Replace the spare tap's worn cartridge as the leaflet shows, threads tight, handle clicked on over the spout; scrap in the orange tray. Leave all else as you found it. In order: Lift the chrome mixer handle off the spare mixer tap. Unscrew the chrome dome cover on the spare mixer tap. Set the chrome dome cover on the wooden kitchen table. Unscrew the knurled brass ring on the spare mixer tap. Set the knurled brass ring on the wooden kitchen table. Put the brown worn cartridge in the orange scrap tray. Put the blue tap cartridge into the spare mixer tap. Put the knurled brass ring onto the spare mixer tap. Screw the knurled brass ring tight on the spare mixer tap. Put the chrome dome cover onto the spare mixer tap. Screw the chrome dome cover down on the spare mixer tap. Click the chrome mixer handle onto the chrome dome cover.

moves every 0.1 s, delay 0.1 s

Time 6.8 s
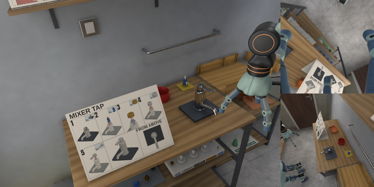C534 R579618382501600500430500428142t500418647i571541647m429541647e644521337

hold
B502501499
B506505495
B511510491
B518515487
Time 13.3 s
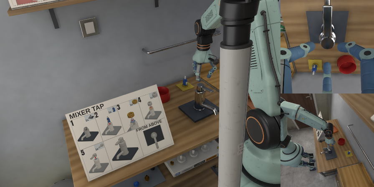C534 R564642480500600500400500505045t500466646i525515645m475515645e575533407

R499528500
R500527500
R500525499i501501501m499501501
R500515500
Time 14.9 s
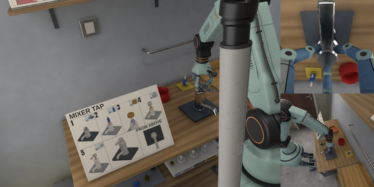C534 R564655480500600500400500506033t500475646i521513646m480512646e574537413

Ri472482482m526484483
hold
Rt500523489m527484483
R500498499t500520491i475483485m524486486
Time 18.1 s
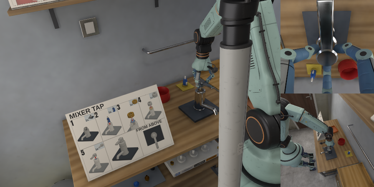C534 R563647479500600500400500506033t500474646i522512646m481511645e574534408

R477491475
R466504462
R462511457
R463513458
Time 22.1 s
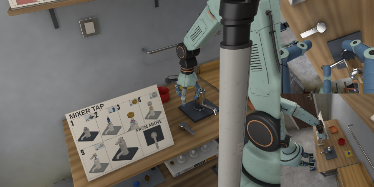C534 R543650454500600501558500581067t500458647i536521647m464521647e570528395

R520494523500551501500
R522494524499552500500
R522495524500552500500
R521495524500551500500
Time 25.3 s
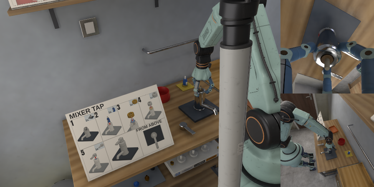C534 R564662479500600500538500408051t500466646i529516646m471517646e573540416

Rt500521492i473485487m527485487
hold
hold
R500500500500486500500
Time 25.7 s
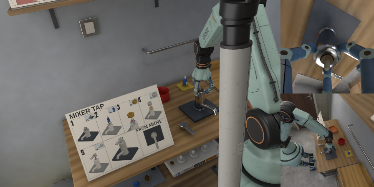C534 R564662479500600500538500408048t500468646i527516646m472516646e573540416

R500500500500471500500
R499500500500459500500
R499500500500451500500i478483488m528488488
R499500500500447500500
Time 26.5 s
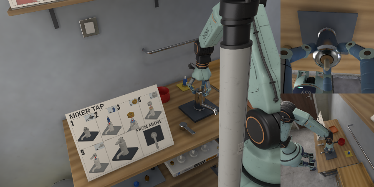C534 R564662479500600500598500520048t500468646i527515646m472516646e573540416

R500500500500447500500
R500500500500447499500t500519493i475486488
R500500500500447499500
R500500499500447500500
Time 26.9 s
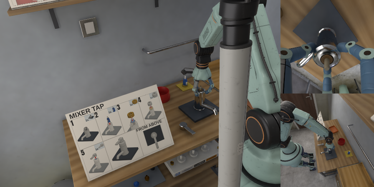C534 R564662479500600500553500585048t500468646i527516646m472516646e573540416

R500500499500447500500
R500500500500446500500
R500500500500446500500
R500500500500447500500
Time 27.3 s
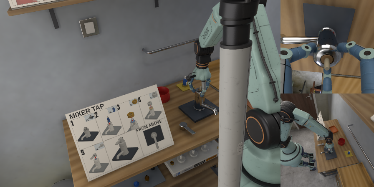C534 R564662479500600500476500597048t500468646i527516646m472516646e573540416

R500500500501447499500
R500500500501448499500
R501500500500447500500
R501500500500447500500m526485487
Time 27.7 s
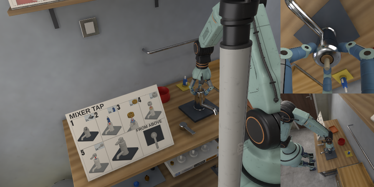C534 R564662479500600500413500550048t500468646i527516646m472517646e573540416

R500500500500447499500
R500500500500447499500
R500500500500448500500
R501500500501448500500
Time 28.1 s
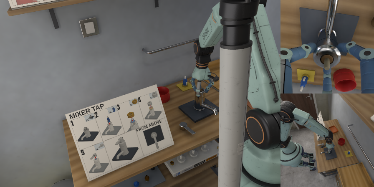C534 R564662479500600500404500472048t500468646i527516646m472516646e573540416

R500500500501447500500
R500500501500446500500
R500500501500446499500
R500500500501447499500
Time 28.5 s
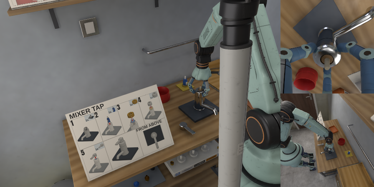C534 R564662479500600500454500411048t500468646i527516646m472516646e573540416

R500500500501451500500
R500500501500469500500
R500500501500489500500
hold
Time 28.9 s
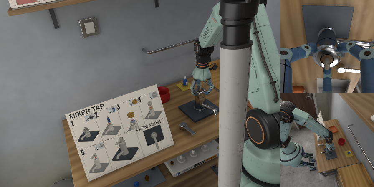C534 R564662479500600500500500400048t500468646i527516646m472516646e573539416

hold
R500500500500501500500t500514495i481489491m520489491
R500500500500502500500t500505499i493496498m507496498
R500500500500502500500t500499500i501501500m499500500
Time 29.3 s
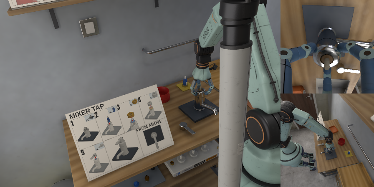C534 R564662479500600500498500400049t500467646i528516646m472517646e573539416

R500500500500506500500t500497500i502502500m497501500
R500500500500524500500t500495500i503502500m496502500
R500500500500542501500
R500500500500550501500t500499500i502501500
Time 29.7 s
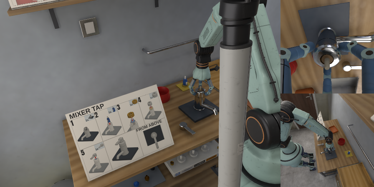C534 R564662479500600500464500407057t500463646i531518646m468519646e573539416

R500500500500551500500t500499500i503502500m498501500
R500500500500552500500
R500500500500552500500t500498500
R500500500500552500500
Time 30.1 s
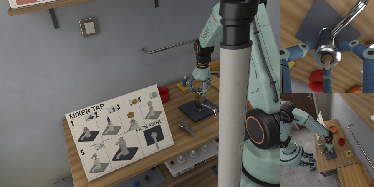C534 R564662479500600501409500459061t500462646i533519646m467519646e573539416

R500500500500552501500t500499501
R500500500500552501500
R500500500499551501500
R499500500499552501500
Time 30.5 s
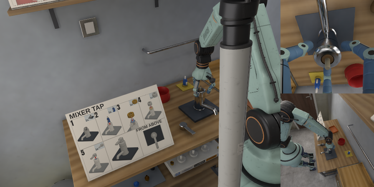C534 R564662479500600500407500537062t500461647i533520646m467519646e573539416

R500500501500552500500
R500500500500552500500
R500500500500551500500
R500500500500552501500
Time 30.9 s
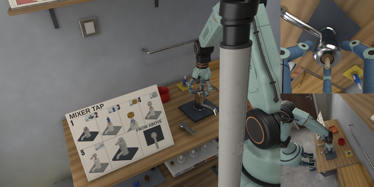C534 R564661479500600500461500592062t500461647i534520646m467519646e573539416

R500500500500551501500
R500500500500551500500
R500500500500552500500t500505500i496497501m504498501
R500500500500552501500i492495501
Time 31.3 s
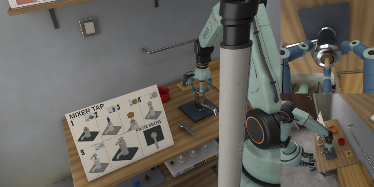C534 R564662479500600500538500593061t500461647i533519646m467519646e573539416

R500500500500548501500t500505499i496498500m504498500
R500500500500531500500t500506500i495497500m505497500
R500500500500512500500t500501499i497499499m502499499
R500500500500503500500t500509498i487493496m511493496
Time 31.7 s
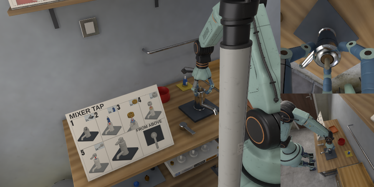C534 R564661479500600500576500565052t500466647i529516647m471518647e573539416

R500500500500498500500t500517494i477487490m521487491
R500500500500479500500t500522491i471484485m527483486
R500500500500459500500m527484487
R501499499500449500500t500521492i473484486
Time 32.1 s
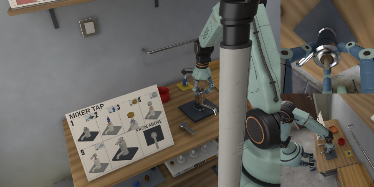C534 R564662479500600500553500585048t500468646i527516646m472517646e573539416

R501499499500447499500
R501499500500447499500
R501498500500447500500
R501498500500447500500
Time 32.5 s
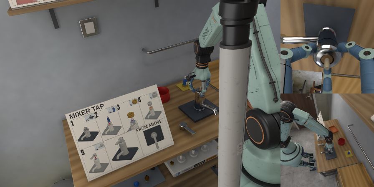C534 R564662479500600500475500597048t500468646i527516646m472517646e573539416

R501498500500448500500
R500498500501447499500
R500498500501446499500
R501498500500446500500
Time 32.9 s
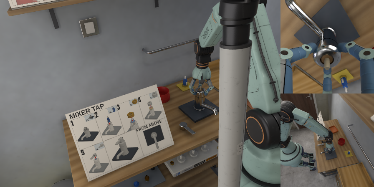C534 R564661479500600500413500549048t500468646i527516646m472517646e573539416

R501498501500448500500
R500498501501448499500
R500498501501447499500
R500497501500447500500
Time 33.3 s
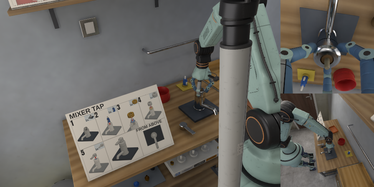C534 R564661479500600500404500472048t500468646i527516646m472517646e573539416

R500497501500447500500
R500497501501447500500
R500497500501447500500
R500497500501447499500
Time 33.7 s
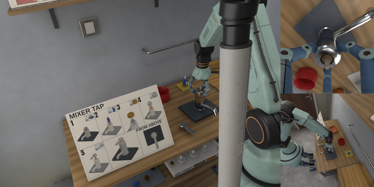C534 R564661479500600500453500412048t500468646i527516646m472517646e574539416

R499497500501450499500
R499498500500469500500
hold
hold
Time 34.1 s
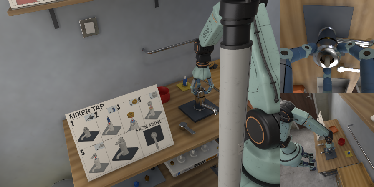C534 R564660479500600500500500400048t500468646i527516646m472517646e573539416

hold
R500489500500510500500
R500477500500520500500
R500472500500524500500
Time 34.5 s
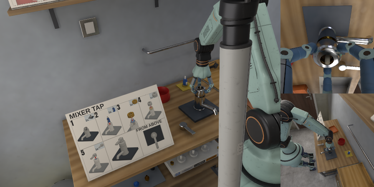C534 R564656479500600500485500401048t500468646i527516646m472517646e574537413

R500472499500525500500
R503473499500526500500
R508475497500529500500
R522487491499536501500
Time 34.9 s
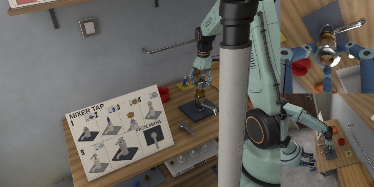C534 R566644479500600501447501415048t500468646i527516646m472517646e575533407

R538499486499544501500
R547507483500547500500
R551510481500549500500
R549513481499549500500
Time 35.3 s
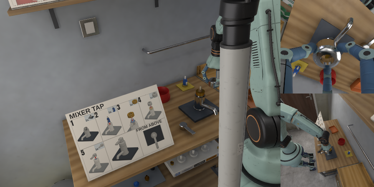C534 R585646472499600501405499470048t500468646i527516646m472517646e582530403

R546516482499549500500
R539523485499549499500
R531531488500549499500
R522540491500549500500
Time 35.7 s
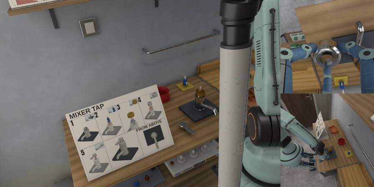C534 R602656466499600500410499543048t500468646i527516646m472517646e588532406

R515546494500549500500
R510550497500548499500
R506550498500546500500
R503541499500535500500
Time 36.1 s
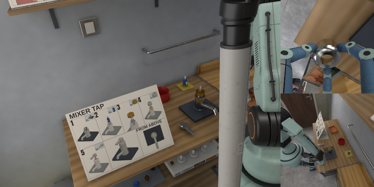C534 R607677464500600500461500592048t500468646i527516646m472517646e592541420

R502530499500522500500
R500521499501510500500
R500516500
R500509500500500500500
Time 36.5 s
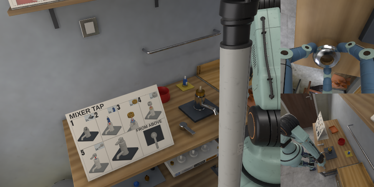C534 R608688464500600500481500598048t500468646i527516646m472517646e594548427

hold
hold
Rt500516494i480488491m520487491
Rt500505499i493496498m507496498
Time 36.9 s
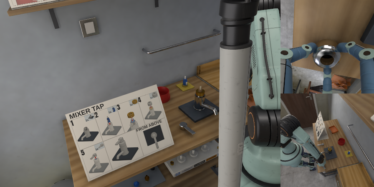C534 R608688464500600500481500598048t500468646i527516646m472517646e594548427

Rt500499500i501500500m499500500
Rt500497500i503502500m497502500
Rt500495500i504502500m496502500
Rt500492500i508505500m493504500
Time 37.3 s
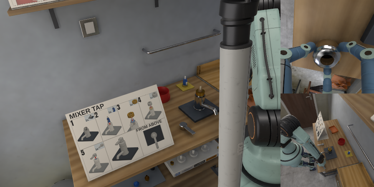C534 R608689464500600500481500598055t500465646i530517646m469518646e594548427

Ri507504500
Rt500496500i505503500m497502500
R500497500m499500500
R500484500500501500500
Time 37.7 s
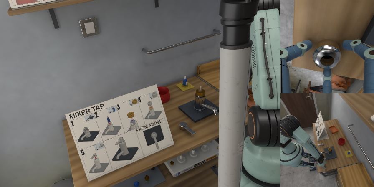C534 R608688464500600500481500598067t500458646i536521646m464521646e594548427

R500470500500505500500t500504500i497498500m503498500
R498459501500520500500t500505500i493496499m507496499
R496456501500537500500t500503500i497498500m503498500
R495456502500546500500t500507499i491495498m509495498
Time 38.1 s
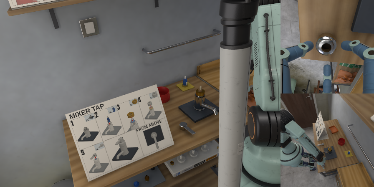C534 R607672464500600501511499599058t500462646i532518646m468518646e591538416

R493457502499549501500t500500501i501500501m499500501
R488460504499552501500
R483467507499551501500t500497501m496502501
R477474510500550500500
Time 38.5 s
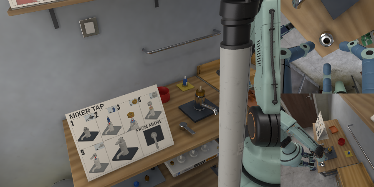C534 R602655466500600500577500564057t500463647i532518647m468518647e587531405

R471480512500551500500
R465486513500551501500
R460490515500551501500
R457492516500551501500
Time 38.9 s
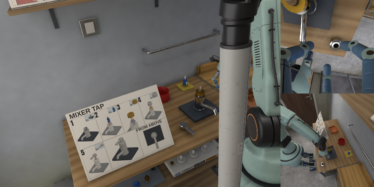C534 R587648471500600500600500493059t500462647i532518647m467519646e582530403

R458493517500551501500
R458493517500550501500
R460495515500549501500
R471504511500545501500
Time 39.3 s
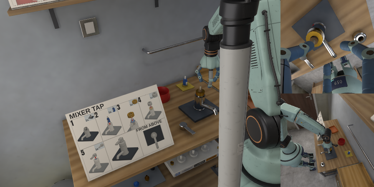C534 R568645478501600500567500426059t500462647i532518647m467519646e576533407

R485513506500535501500
R494510503501521501500
R499503500
hold
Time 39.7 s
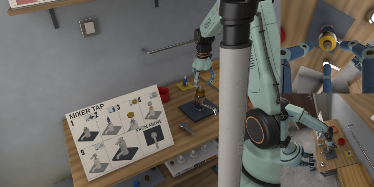C534 R564648479500600500538500408059t500462647i532518647m467519646e575534409

hold
R500509500
R500518500
R500522500
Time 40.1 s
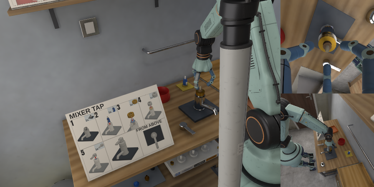C534 R564652479500600500538500408059t500462647i532518647m467519646e574536411

R500521500
R500521500
R500518500
R500511500500500500500
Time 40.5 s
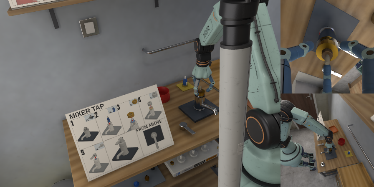C534 R564661479500600500539500408059t500462647i532518647m467519646e573539416

hold
hold
Rt500507500i494497500m505497500
Rt500502499i497499499m502499499
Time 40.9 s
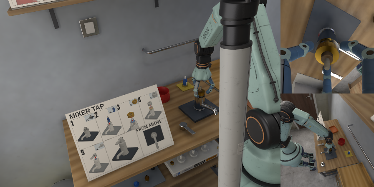C534 R564662479500600500539500408057t500463647i532518647m468518646e573539416

Rt500509498i489494497m510494498
Rt500505500i495497500m504498500
Rt500504501i497498501
Rt500500501i499500500
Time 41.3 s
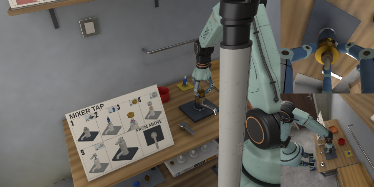C534 R564662479500600500539500408045t500470647i526515647m473515646e573539416

Rt500507497i489494495m511494496
Rt500515493i480489490m520489491
Rt500518492i477487488m523487488
R500500500m522487489
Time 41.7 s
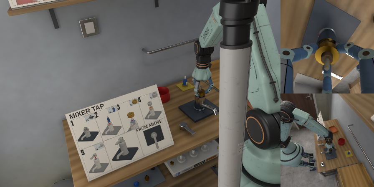C534 R564662479500600500539500408041t500471646i524514645m475514645e573539416

hold
Rm521487490
hold
R500500500500498500500
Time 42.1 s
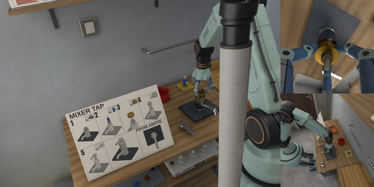C534 R564662479500600500539500408041t500471646i524514645m475514645e573540416

R500500500500487500500
R500499500500473500500
R500499500500460500500
R500500500500452499500
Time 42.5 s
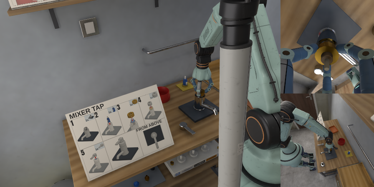C534 R564662479500600500570500429041t500471646i524514645m475514645e573540416

R500500500500448499500
R500499500500446500500
R500499499500447500500
R500500499500448500500
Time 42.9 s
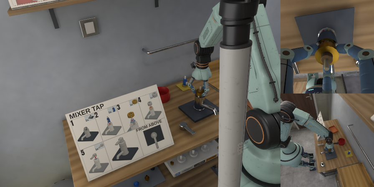C534 R564662479500600500600500501041t500471646i524514645m475514645e573540416

R500500499500448500500
R500499499500446500500
R500499499500447500500i479487490m522488490
R500500499500447500500
